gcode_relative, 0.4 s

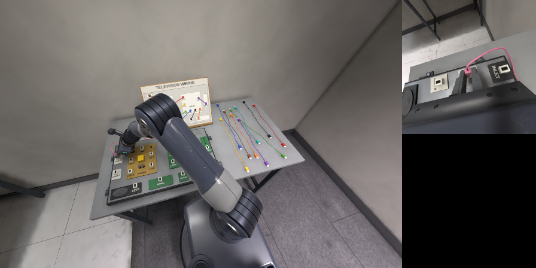R 495 478 84, 0 71 -71, 100 0 0, 15. Base. Head -15 51. Camera 14 135 723, 61 -16 -78, -26 -97 0

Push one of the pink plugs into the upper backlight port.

G91 G1 X0.3 Y1.9 Z-5.6 A0.0 B0.0 C0.0 S0.3
